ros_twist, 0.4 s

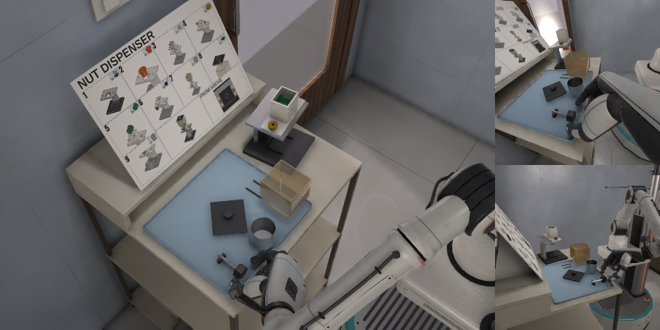R 445 455 43, 67 2 -74, 3 -100 0, 30, tips 21 31 177, 22 102 178, 9 61 105, -14 57 94, -30 55 84. Camera 114 838 1138, 38 -45 -81, -76 -65 0

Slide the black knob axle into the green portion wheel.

twist: {linear: {x: 0.019, y: 0.000, z: -0.036}, angular: {x: 0.00, y: 0.00, z: 0.00}}
gripper: {position: 0.012}
thumb: {thumb_x: 0.001, thumb_y: 0.021, thumb_z: -0.004}
index: {index_x: 0.002, index_y: -0.023, index_z: -0.005}
middle: {middle_x: 0.000, middle_y: -0.001, middle_z: -0.005}
ring: {ring_x: 0.000, ring_y: 0.000, ring_z: -0.004}
little: {little_x: 0.001, little_y: 0.000, little_z: -0.004}
